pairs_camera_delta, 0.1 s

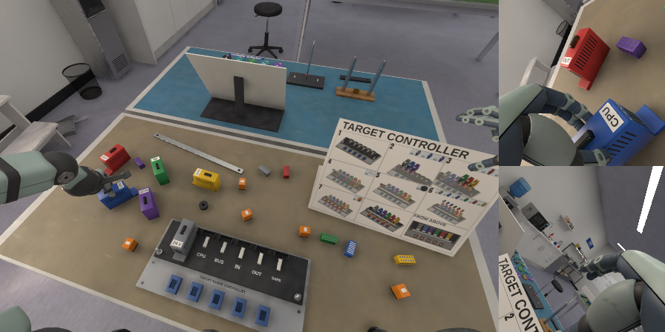R 421 -46 428, -22 -3 98, -26 -96 -8, 81, tips 13 -11 103, 20 89 104, 5 90 105, -9 34 56. L -438 74 705, 0 60 80, 63 62 -47, 29, tips 13 -16 104, 20 -57 105, 5 -58 105, -9 -34 53. Base. Head 0 53. Camera 1493, 0 -61 -80

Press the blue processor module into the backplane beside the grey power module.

R: position x=+0 y=+0 z=+0 rotation rx=+0.0 ry=+0.0 rz=+0.0 thumb thumb_x=+0 thumb_y=+0 thumb_z=+0 index index_x=+0 index_y=+0 index_z=+0 middle middle_x=+0 middle_y=+0 middle_z=+0 ring ring_x=+0 ring_y=+0 ring_z=+0 | L: position x=+0 y=-18 z=-24 rotation rx=+0.2 ry=+0.5 rz=+0.6 grip=-15 thumb thumb_x=+2 thumb_y=-24 thumb_z=-7 index index_x=-2 index_y=+13 index_z=-4 middle middle_x=-1 middle_y=+11 middle_z=-4 ring ring_x=+0 ring_y=+0 ring_z=-2
